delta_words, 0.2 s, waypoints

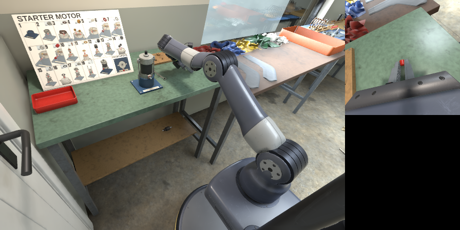R 146 487 897, 65 71 27, 39 0 -92, 13. Base. Camera 1353, 6 69 72, 100 -9 0

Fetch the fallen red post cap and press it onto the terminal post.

R right 1 up 2 away 1 tipleft 1 close 5 B500500500
